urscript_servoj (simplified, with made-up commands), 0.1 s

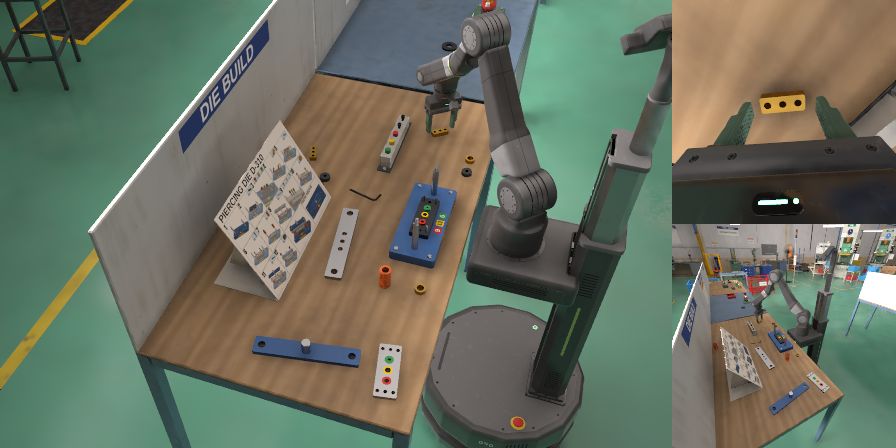R joints 46 46 84 0 50 7, 377 -421 34, 1 0 -100, 80 60 1, 74. Torso joints 475. Base. Camera 82 1444 1493, 24 -65 -72, -95 -32 -2
servoj([0.8026, 0.8093, 1.4592, 0.0086, 0.8690, 0.1145])
rq_move(84)
set_torso([0.475])
set_base([0.000, 0.000, 0.0000])

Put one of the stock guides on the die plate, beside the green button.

servoj([0.8049, 0.8141, 1.4579, 0.0078, 0.8610, 0.1084])
